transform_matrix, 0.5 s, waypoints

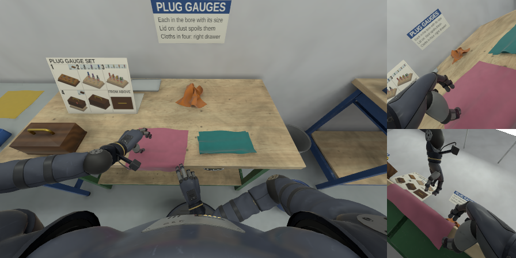R 303 57 895, 81 30 -50, 47 18 87, 47, tips 15 17 124, 24 78 125, 6 79 125, -10 40 66, -22 39 59. L 413 223 974, 29 -9 -95, -91 27 -30, 48, tips 15 -18 124, 24 -81 125, 6 -80 125, -10 -40 65, -21 -39 59. Base. Head 0 54. Camera 123 1 1493, 58 0 -81, 0 -100 0
right matrix: -0.349 0.465 0.813 0.303 0.937 0.178 0.300 0.057 -0.005 0.867 -0.498 0.895; gripper: 0.047; thumb: 0.015 0.017 0.124; index: 0.024 0.078 0.125; middle: 0.006 0.079 0.125; ring: -0.010 0.040 0.066; little: -0.022 0.039 0.059
left matrix: -0.285 -0.914 0.287 0.413 -0.959 0.271 -0.087 0.223 0.002 -0.300 -0.954 0.974; gripper: 0.048; thumb: 0.015 -0.018 0.124; index: 0.024 -0.081 0.125; middle: 0.006 -0.080 0.125; ring: -0.010 -0.040 0.065; little: -0.021 -0.039 0.059
base: 0.000 0.000 0.000
head: 0.002 0.949

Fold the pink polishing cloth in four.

right matrix: -0.350 0.465 0.813 0.302 0.937 0.178 0.301 0.056 -0.005 0.867 -0.498 0.897; thumb: 0.015 0.016 0.124; middle: 0.006 0.078 0.125; ring: -0.010 0.041 0.065; little: -0.021 0.039 0.059
left matrix: -0.288 -0.957 0.038 0.463 -0.958 0.288 -0.011 0.186 0.000 -0.039 -0.999 0.938; gripper: 0.046; thumb: 0.015 -0.016 0.124; index: 0.024 -0.078 0.125; middle: 0.006 -0.079 0.125; ring: -0.010 -0.040 0.066; little: -0.021 -0.039 0.058
base: 0.001 0.000 0.000
